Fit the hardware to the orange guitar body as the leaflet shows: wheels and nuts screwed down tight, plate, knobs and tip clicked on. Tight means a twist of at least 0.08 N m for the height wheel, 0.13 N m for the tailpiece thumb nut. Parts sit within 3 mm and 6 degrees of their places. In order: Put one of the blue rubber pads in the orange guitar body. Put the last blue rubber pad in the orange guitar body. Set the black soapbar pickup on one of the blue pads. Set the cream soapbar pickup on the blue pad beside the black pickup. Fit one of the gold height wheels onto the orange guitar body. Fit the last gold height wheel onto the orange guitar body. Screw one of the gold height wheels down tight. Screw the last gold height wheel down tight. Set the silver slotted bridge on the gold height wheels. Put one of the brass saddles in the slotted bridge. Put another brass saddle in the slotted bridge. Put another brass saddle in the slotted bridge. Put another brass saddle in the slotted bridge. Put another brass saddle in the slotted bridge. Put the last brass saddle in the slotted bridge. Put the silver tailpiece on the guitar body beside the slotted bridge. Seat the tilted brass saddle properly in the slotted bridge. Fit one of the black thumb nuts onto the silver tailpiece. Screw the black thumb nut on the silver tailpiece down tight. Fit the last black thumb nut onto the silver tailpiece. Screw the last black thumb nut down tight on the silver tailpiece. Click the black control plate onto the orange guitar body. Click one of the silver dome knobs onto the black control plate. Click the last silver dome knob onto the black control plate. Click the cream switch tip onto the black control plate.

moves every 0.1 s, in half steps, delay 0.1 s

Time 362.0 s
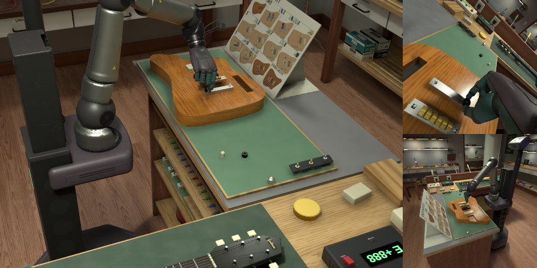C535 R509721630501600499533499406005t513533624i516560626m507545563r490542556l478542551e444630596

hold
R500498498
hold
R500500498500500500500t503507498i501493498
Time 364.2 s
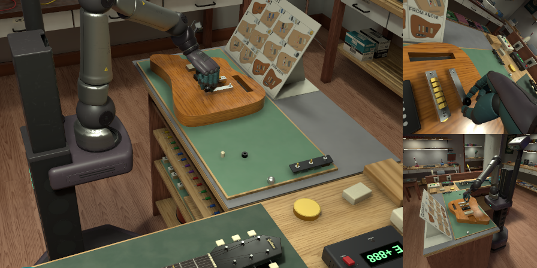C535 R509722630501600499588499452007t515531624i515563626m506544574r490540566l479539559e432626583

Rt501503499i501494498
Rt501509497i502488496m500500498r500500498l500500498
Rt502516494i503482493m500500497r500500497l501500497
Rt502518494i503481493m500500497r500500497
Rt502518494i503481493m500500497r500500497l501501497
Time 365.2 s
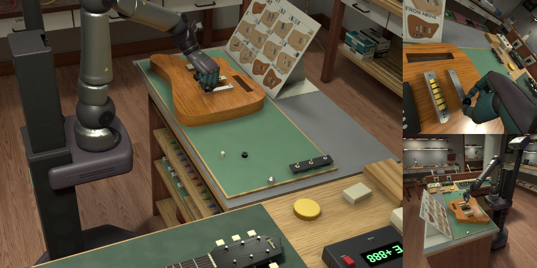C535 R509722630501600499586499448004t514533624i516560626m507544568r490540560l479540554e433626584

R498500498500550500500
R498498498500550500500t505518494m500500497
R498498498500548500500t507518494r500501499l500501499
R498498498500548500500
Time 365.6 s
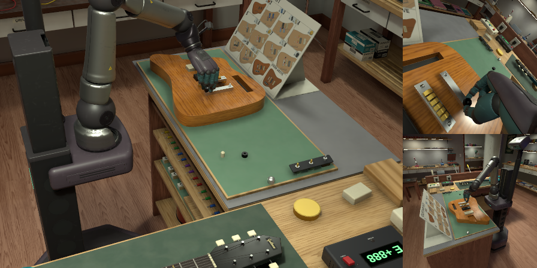C535 R509722630501600499568499427004t511533624i516560626m507544565r490541557l478541552e438628589

R500498500500540500500
Rt507518494m500501499r500502499
hold
hold
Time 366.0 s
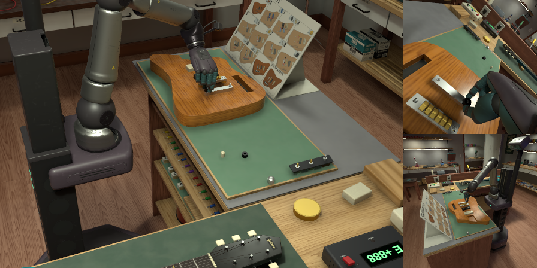C535 R509722630501600499549499413004t512533624i516560626m507545563r490542556l478541551e442629594

R500498498502502500500
hold
hold
R498498498500516500500t508521493i504479492r499500500
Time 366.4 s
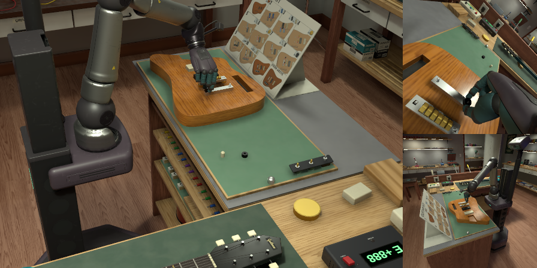C535 R509722630501600499547499412004t513533624i516560626m507545563r490543556l478541551e442629594

R498498498500530500500t508523492i504478491
R500498498500542500500i504477490
R500500498500544500500t507522491
R500500498500532500500
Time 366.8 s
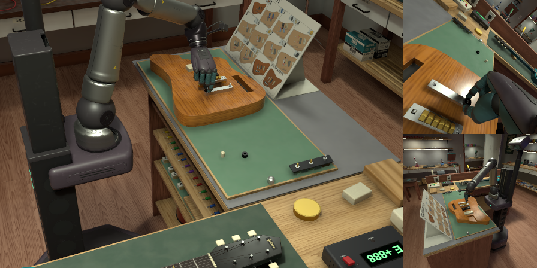C535 R509722630501600499532499405004t513534624i516559626m507545563r490543556l478541551e444630596

R498500498500518500500t508523491
R498498498
hold
hold
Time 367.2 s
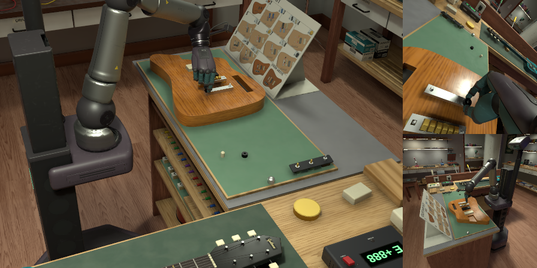C535 R509722630501600499522499402004t512534624i516559626m507545563r490543556l478541551e446631599

R496498498500514500500
R496498498500526500500t510523491
R496498498500536500500
R496498498500536500500
R496498498500526500500
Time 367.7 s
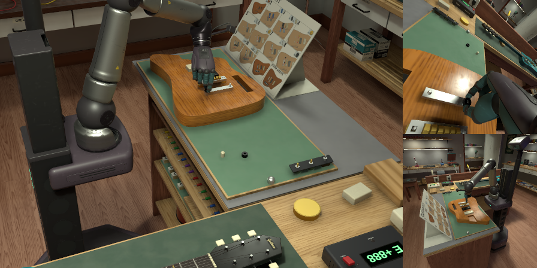C535 R509722630501600499511499401004t512534624i517559626m507545563r490543556l478541551e448632600

hold
hold
Rt511523491
hold
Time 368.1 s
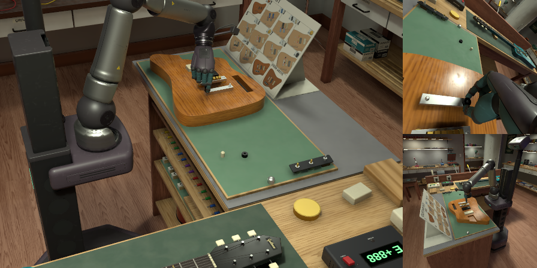C535 R509722630501600499500499400004t513534624i517559626m507545563r490543556l478541551e449633602

R500498500502502500500
hold
hold
Rt504512496i502488496
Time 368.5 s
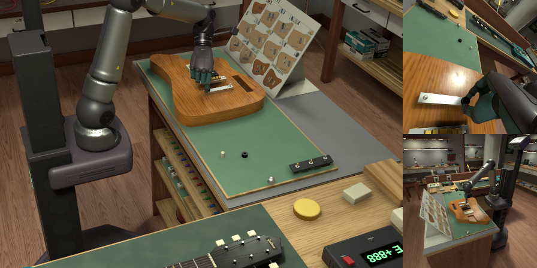C535 R508722630500600499499499400003t516534624i516559626m507545563r490543556l478541551e449633602

Rt501500500i500499500
Rt500498500i500502500
R504500498t501496500i500503500
Rt501492500i500507499m500500502r500499502l500499501
Rt500493500i500507499m500498506r501497503l500499504
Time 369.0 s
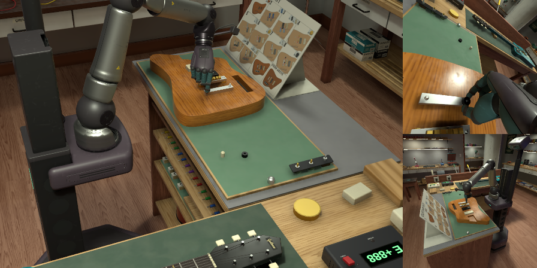C535 R508722630500600499499499400008t516531624i516563626m507545563r490543556l478541551e449633602

Rt499496500i499505499m500499504r500498506l500499503
R498498496i499501500m499499507r500499504l501499505
R501486492500498500500m499500506l501500503
R504466481500494500500r500500502l500500503
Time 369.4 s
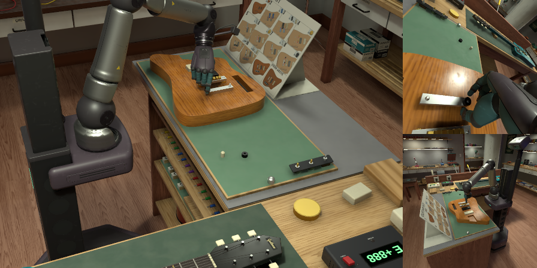C535 R509722630500600499499499400016t515525624i515569625m507544568r490540561l478540555e450633602

R515454456500474500500r500500502l500500502
R529454420500446500500m500500502r500500502
R540468393500418500500i500499500r500500502
R542482382500402500500r500500502l501500501
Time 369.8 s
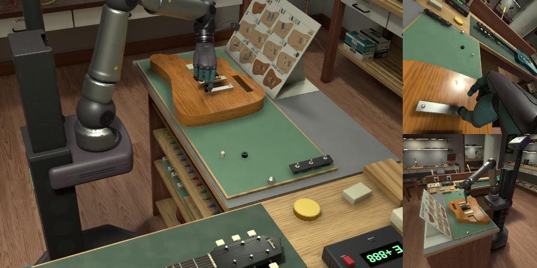C535 R511716624500600499512499401016t515525624i515569625m506543573r490540564l478540558e445630596

R541492384500394500500
R539500391500392498500i500499500r500500501l501499501
R534504399500394498500
R531506408500400498500
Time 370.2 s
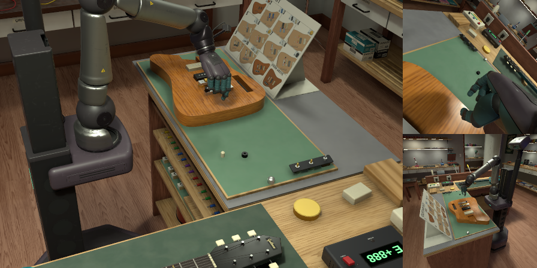C535 R519714605500600500565500424016t515525624i515569625m506543574r490540566l479539560e430626581

R528506418500408498500
R524506431500424498500
R521506441500438498500
R518506449502446498500
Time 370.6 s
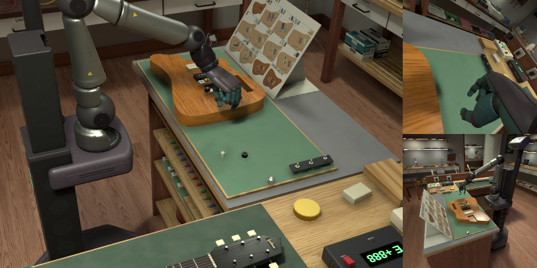C535 R524715591500600500595500469016t515525624i515569625m506543574r490540566l479539560e420626574

R518506451502450498500
R518506451500450498500
R518508451500452498500
R517508454500454498500
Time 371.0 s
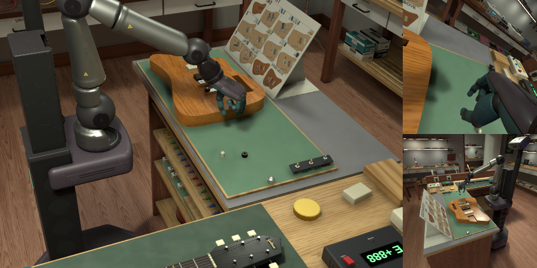C535 R527716583500600500600500499016t515525624i515569625m506543574r490540566l479539560e420626575

R517510454500454498500
R519508453500454498500
R522516445500446498500
R528522432500436498500
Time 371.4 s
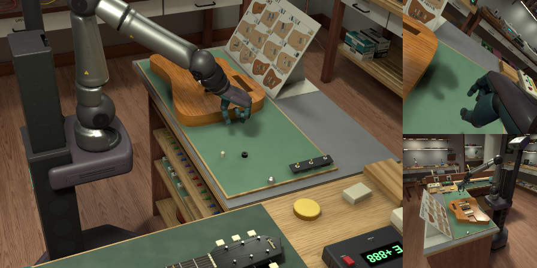C535 R530718575500600500597500526016t515525624i515569625m506543574r490540566l479539560e427626578

R531530422502432498500
R531538426502444498500
R523544439502460498500
R512534464
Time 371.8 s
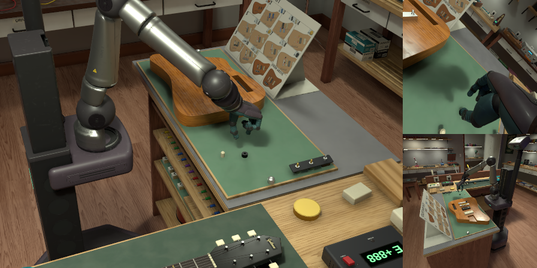C535 R535723563500600500582499558016t515525624i515569625m506543574r490540566l479539560e447629581

hold
hold
hold
hold
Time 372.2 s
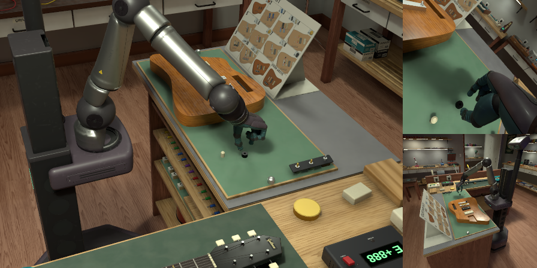C535 R537727559501600501576499565016t515525624i515569625m506543574r490540566l479539560e455631579

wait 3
R498498500
hold
hold
R498518500500498500500
R498538500
R498548500e530512502
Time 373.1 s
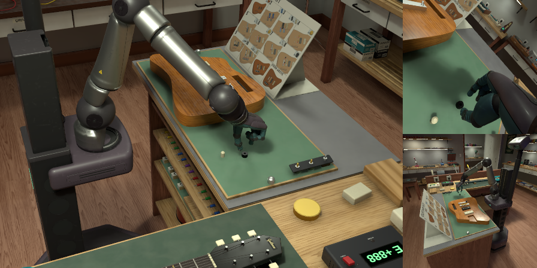C535 R537728559501600501576499565016t515525624i515569625m506543574r490540566l479539560e455631579

R498542498
R498526498
hold
hold
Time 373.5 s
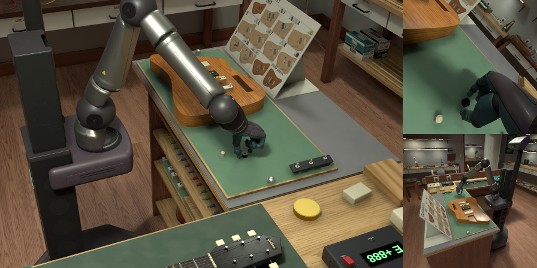C535 R537735559501600501575499566016t515525624i515569625m506543574r490540566l479539560e460633580

hold
hold
Rt500511500i501488500
hold
Rt500505500i500496499
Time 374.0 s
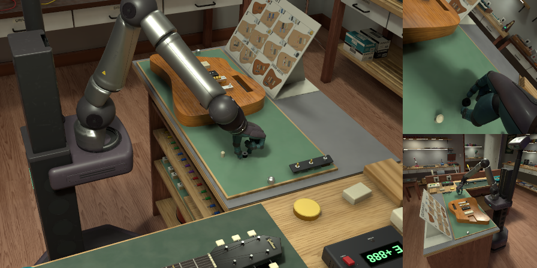C535 R537735559501600501575499566008t515530624i516563626m506543574r490540566l479539560e460633580

Rt500503499i500495498m500500499r500500499l500500499
Rt500507498i501491497m500500497r500500497l500500497
Ri501492498l501500497
Rt500509498i501492498m500500497r500500497
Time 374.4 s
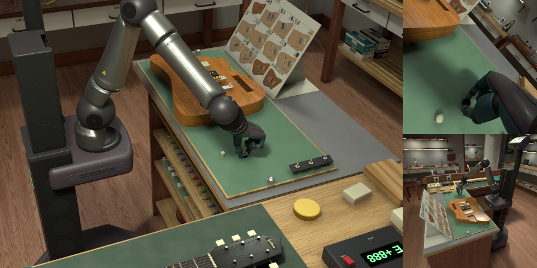C535 R537735559501600501575499566005t515532624i516560625m506544573r490540564l479539558e460633580

Rt501509497m500500497r500500497l501501497
Rm500500497
Rm500500497r500500497l500500498
Rt501508498m500500497r500501497l500500498
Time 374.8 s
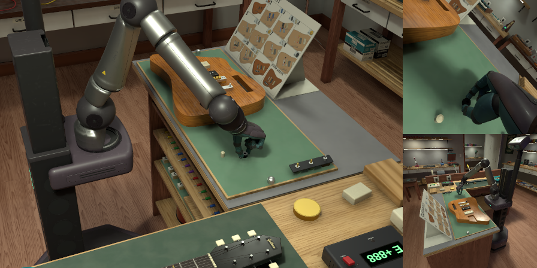C535 R537735559501600501575499566004t515533624i515560626m506544569r490540561l479540555e460633580

hold
R498496502m500500497r500501498l500501498
R496486519500494500500
R495472539500482500500m500500497r500501498
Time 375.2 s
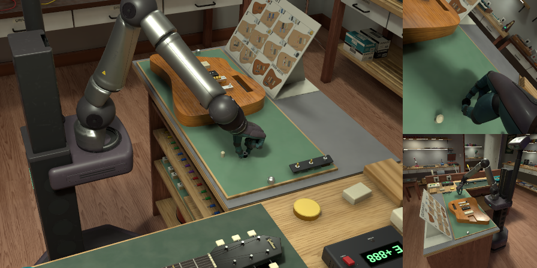C535 R537735559501600501575499566004t515532624i515560626m506544566r490541558l479540552e460633580

R491462574500456500500
R490456598500430500500t500508498m500501498r499501499l500501499
R487458614500410500500
R488462616500398500500
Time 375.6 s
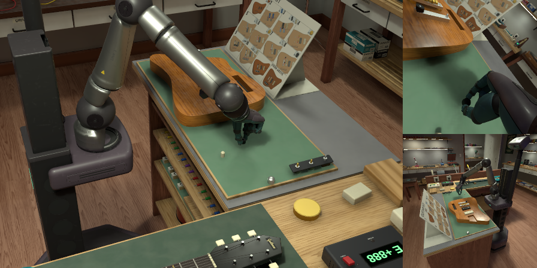C535 R536729572501600501555499584005t515532624i515560626m506545563r490542556l478541551e457632581

R485468613500392500500
R487470608500390502500e545522523
R486472604502390502500e550526528
R488474604502390502500
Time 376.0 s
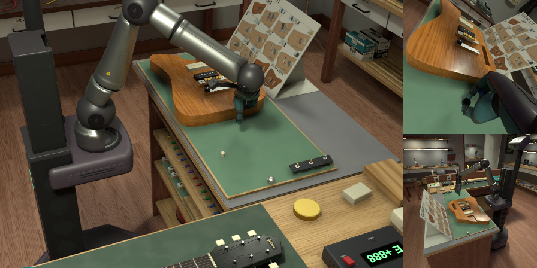C535 R533724591500600500495500600005t515533624i515560626m506545563r490542556l478541551e461634583

R488476602502390502500
R488476604500390502500
R487478608500390500500
R485478615500390500500
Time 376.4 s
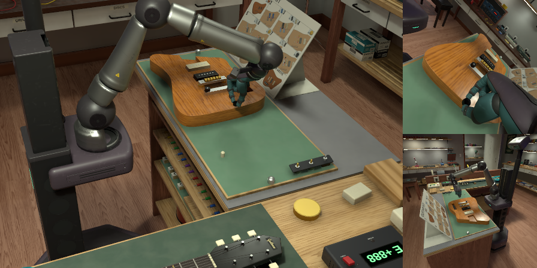C535 R531719609500600500436499577005t515533624i515560626m506545563r490542556l478541551e469639589

R484480623500394500500e538542566
R487482624500402502500e535546574
R487490612500426502500
R489498590500452502500
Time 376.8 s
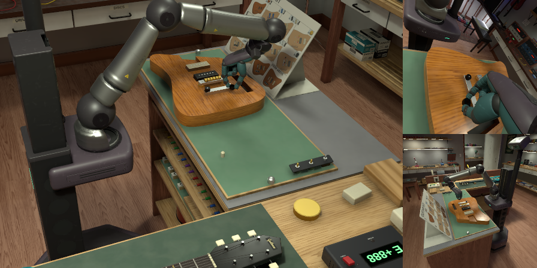C535 R529716629499600500403499525005t515533624i515560626m506545563r490542556l478541551e475645599

R492502553500478500500
hold
hold
hold
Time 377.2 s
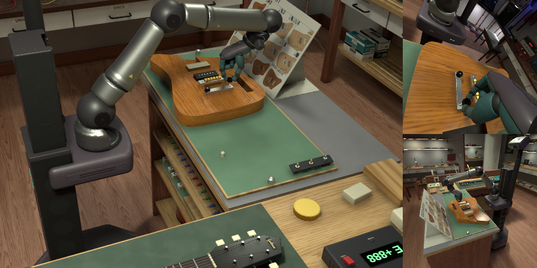C535 R528717639499600499401499511005t515533624i515560626m506545563r490542556l478541551e477649605

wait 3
R500498496
hold
hold
R500504496
R500508496
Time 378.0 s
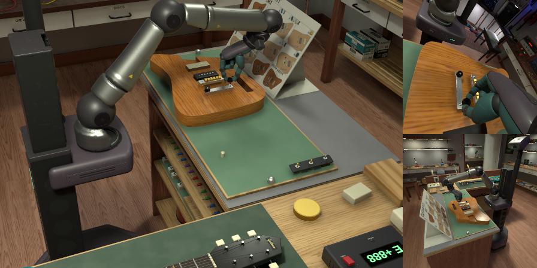C535 R528716638499600500401499511005t515533624i515560626m506545563r490542556l478541551e477649605

R500512496
R500510498
R500508498
R498508498
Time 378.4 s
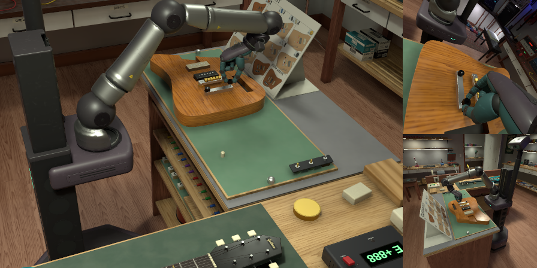C535 R528718638499600500401499511005t515533624i515560626m506545563r490542556l478541551e478650605

hold
hold
hold
hold
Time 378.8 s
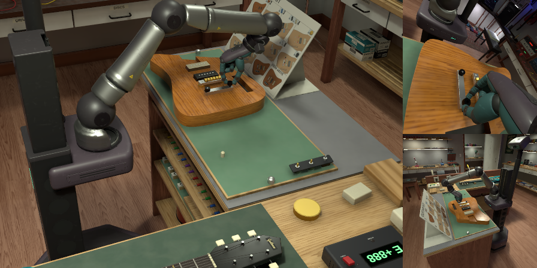C535 R528719638499600500401499511005t515532624i515560626m506545563r490542556l478541551e478650605

R500502498
R500506498
hold
hold
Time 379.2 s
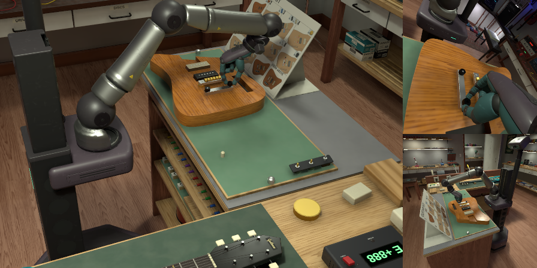C535 R528720638499600500401499511005t515532624i516560626m506545563r490542556l478541551e478650606

hold
R498500498502544500500
R500500498502590500500
R500500496502626500500e451450462
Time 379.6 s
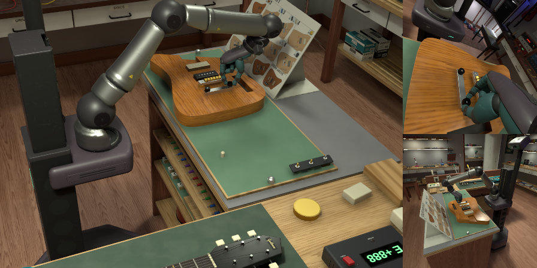C535 R528720638499600500403499522005t515532624i516560625m506545563r490542556l478541551e478649605

R500500498500636500500
R500500498500636500500
R500500498500638500500
R500500498502638498500
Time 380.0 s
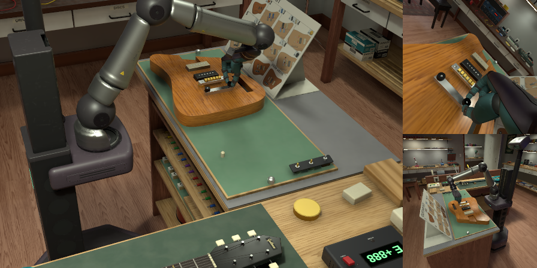C535 R528720638499600500447499585005t515532624i516560626m506545563r490542556l478541551e468640599

R498500498502638498500
R498500496500636498500
R500500496500634500500
R500500496500618498500
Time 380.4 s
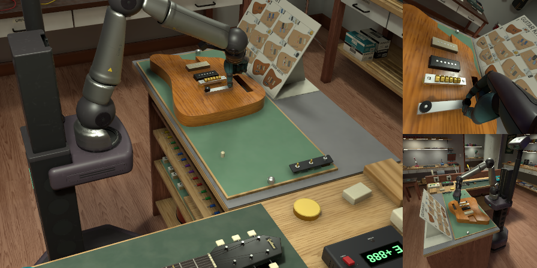C535 R528720638500600500525500597005t514532624i516560625m506545563r490542556l478541551e450631593

R498500496500602498500t503509498r500501499
R498500496500588498500
R498500498500580498500e454496516
R500500498498576498500t501507498
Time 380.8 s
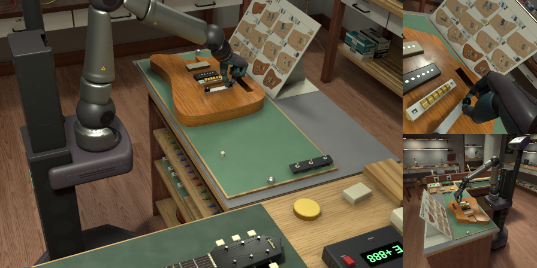C535 R528720638500600501576500565004t515534624i515561626m506545563r490543556l478541551e437628590

R498500500498574498500
R500500500498574498500
R500502498498584498500
R500500498496596498500e445542631
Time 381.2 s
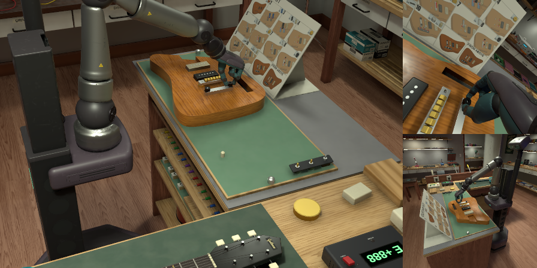C535 R528721638500600502596499526004t515534624i515561626m506545563r490543556l478541551e430628596

R500498498496610498500
R500496498496622498500
R500496498498630498500
R500498500496636500500
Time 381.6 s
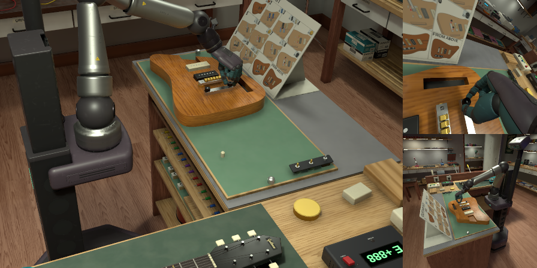C535 R528721638501600501593500463005t515533624i515561626m506545563r490543556l478541551e421636618

R498498500498638500500
R498498500498638502500
R498498500498638502500
R498500500498638504500
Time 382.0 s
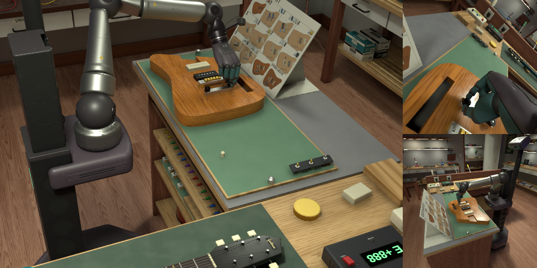C535 R528721638502600501538500407005t515533624i515561626m506545563r490543556l478541551e426655642

R498500500498618504500
R498500500498574504500
hold
hold
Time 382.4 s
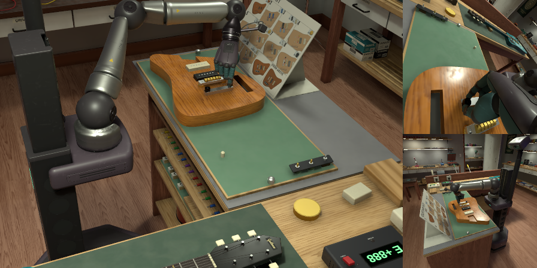C535 R528721638501600500477500403005t514533624i515561626m506545563r490543556l478541551e444667648

R498498498500502502500
hold
R498498498500496500500t501506498i501493498
R498496498500460500500t500502499i500497499e462488503
